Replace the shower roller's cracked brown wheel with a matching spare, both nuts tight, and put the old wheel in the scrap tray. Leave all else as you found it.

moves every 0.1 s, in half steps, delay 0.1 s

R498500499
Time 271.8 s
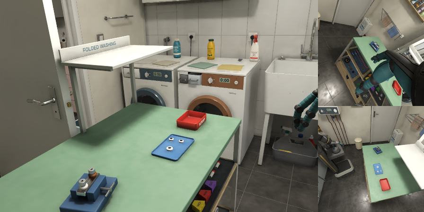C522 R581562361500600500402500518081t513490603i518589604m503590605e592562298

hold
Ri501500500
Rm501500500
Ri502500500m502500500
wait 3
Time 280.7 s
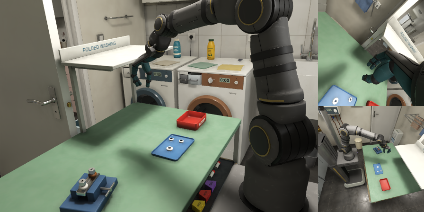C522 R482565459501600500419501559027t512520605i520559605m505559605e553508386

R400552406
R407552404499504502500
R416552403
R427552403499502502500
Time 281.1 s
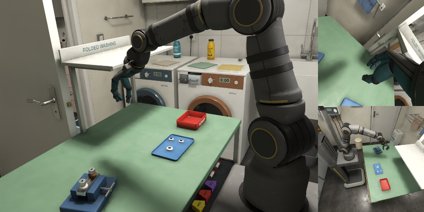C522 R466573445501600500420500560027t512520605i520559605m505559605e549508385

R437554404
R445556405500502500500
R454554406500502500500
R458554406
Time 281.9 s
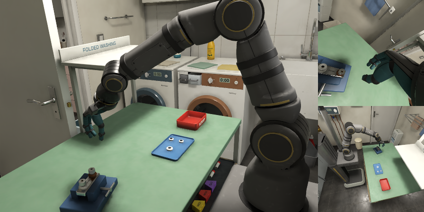C522 R449591413501600500422500562027t512520605i520559605m505559605e539511380

R481530448500502500500e479508494
R490518471500502500500
hold
hold
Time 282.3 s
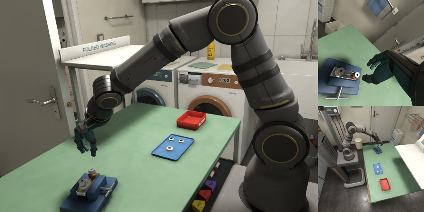C522 R446596405500600500422500563027t512520605i520559605m505559605e536512379

hold
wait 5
R499498504
hold
hold
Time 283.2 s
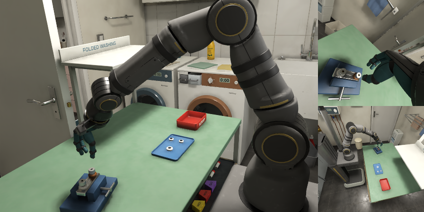C522 R446596405500600500422500563027t512520605i520559605m505559605e536512379

R501498503
hold
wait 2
R501512503
R501526503
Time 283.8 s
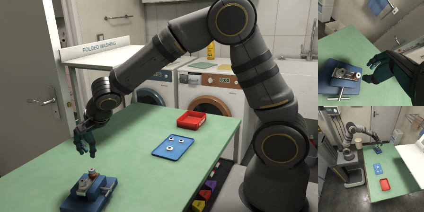C522 R446596405500600500422500563027t512520605i520559605m505559605e536512379

R502546505
R502558505
R502562505500502500500
R502558505
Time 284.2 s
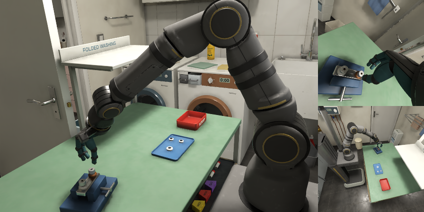C522 R446603405500600500422500563027t512520605i520559605m505559605e533513380

R501546503
R501536503
hold
hold
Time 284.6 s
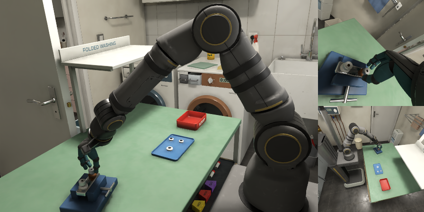C522 R446611406500600500423500564027t512520605i520559605m505559605e529515379

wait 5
R500500500
Rt500505500i500497500m500497500
R500502500t500507500i500495500m500495500
Ri500495500m500495500
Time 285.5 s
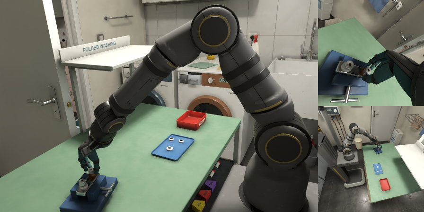C522 R446611406500600500423500564023t512522605i520557605m505558605e529516379

Rt500506500i500495500m500495500
Rt500505500i500495500m500495500
Rt500500499i500495500m500495500
Rt501507498i499497499m500497499
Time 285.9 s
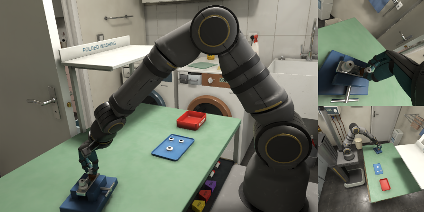C522 R446611406500600500423500564014t512526605i521552606m505553606e528516379

Rt502517494i498493497m500493496
Rt503527489i498489495m499489494
Rt504527488i498488495m499488494
R499498502500498500500i498488495
R499498502500484500500
R499498502500470500500
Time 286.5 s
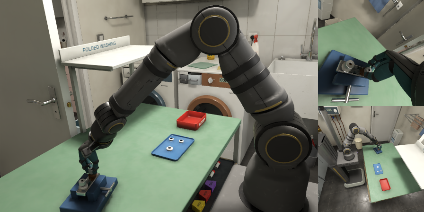C522 R446612406500600500423500564010t512529604i521551605m504551605e528516379

R499498502500456500500
R499498502500450500500
R499500502500448500500
R498500499498448499500t501525489i497486495
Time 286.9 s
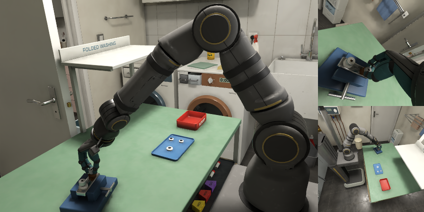C522 R447612406501600500412500548009t514529604i521552605m504550604e530515383

R498500499498448499500
R498500499497448501500
R500500500499448502500
R498500499499448502500t498524489
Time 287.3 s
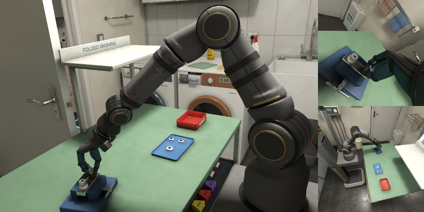C522 R446612406501600500403501522008t516530604i521551605m504550604e534517395

R498498499499446502500
R498498499497446501500t495523489
R498498499497446501500e532576597
R499498497498450499500
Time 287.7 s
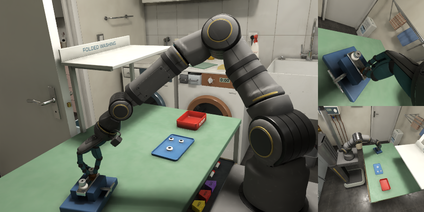C522 R446612406500600500400501491007t519530604i521551605m504549604e541527413

R499498497500462500500t492523489m501492496
R499498497
hold
hold
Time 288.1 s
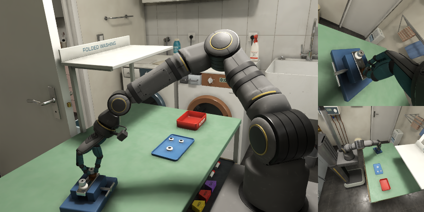C522 R446611406500600500404500473009t515529604i521550605m504551605e543534420

hold
Ri497490496m500487494
R497500501500498500500t501522491i497492497m500489496
R497500501500486500500t501519493i497494497m500491496
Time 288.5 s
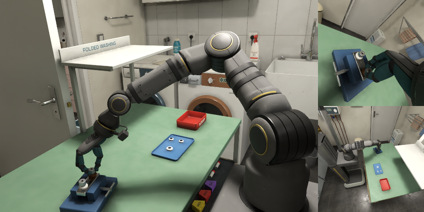C522 R447611406500600500404500472009t510529604i521548605m505552605e543534420

R497500501500466500500t501516494i498495498m500492497
R497500503500432500500t501515495i498496498m500493497
R497498503500400500500t501514495
R497498503498374499500t500513496i499496499
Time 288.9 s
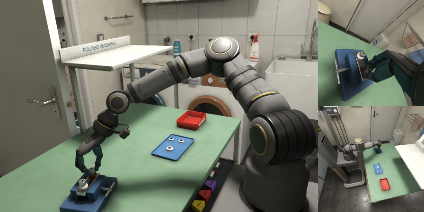C522 R446611406500600501412500452010t510528604i520550605m505552605e542544426

R497500501498362499500t500513496
R500502500498364499500t500512496m500495498e389592472
R501502498498374499500t500509497i499496498m500496498
R501502496498404499500t500503499i499498499m500499499
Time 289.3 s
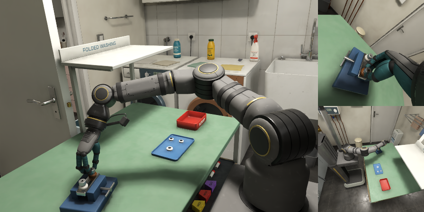C522 R446611406499600501464500407011t511528604i521551605m505552605e529560425

R501502496499436497500t500499500i499500500m500501500
R501500496499472497500t499498500i500501500m500501500
R501498496501502496500t499498500i500502500m500502500
R501500498501544498500t499498500i500503500m500503500
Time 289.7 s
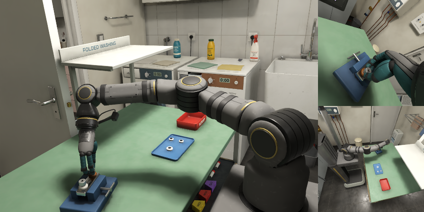C522 R446611406499600499496499400015t511525605i520553605m505553605e521562420

R501500498503580499500t500494500i500506500m500506500
R502500501503614499500t501494499m500504500e607452552
R503500499500634500500t501496500m500503500
R503500499499648502500
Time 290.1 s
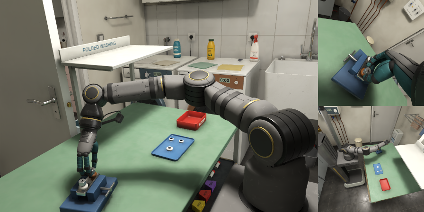C522 R446611406500600501465501406025t511521605i520558605m505558605e530559425

R503500497499652502500t501500500
R503504497499652502500
R505506498497648501500
R504502501499636504500
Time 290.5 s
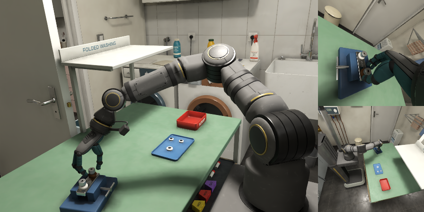C522 R446611406502600502409503460027t512519604i520559605m505559605e542539423

R502492505500622506500e443382302
R499482508502610507500e449426319
R497480508502616507500m500499500e453460349
R496482505502630505500e452488382
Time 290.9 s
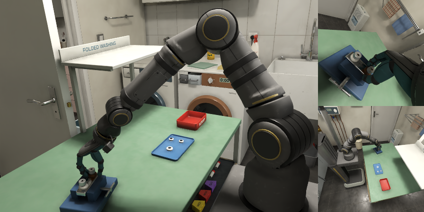C522 R447613405503600499406503533028t513519604i521559605m505560605e532516389

R494484504505644504500i499500500
R496488505508652503500
R497492503506656500500
R500494500506656500500
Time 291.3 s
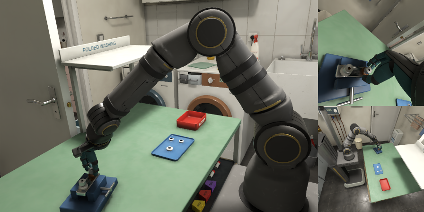C522 R446611406500600498453502588027t513519604i520559605m505559605e523519378

R501496498504654500500
R501498496503650499500t500501500i500499500m500498500
R502500494501626498500t500504500i500495500m500495500
R502500494501596498500m500495500
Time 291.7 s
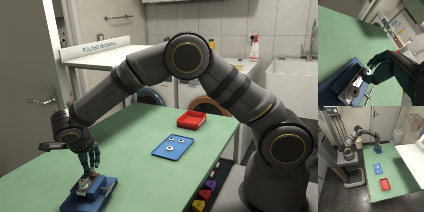C522 R446611406499600499524501597027t513519604i520559605m505559605e513528376

R503500497501558498500t500504500i500495500m500495500
Rt500504500i500495500m500495500
Ri500495500m500495500
Rt500503500m500495500
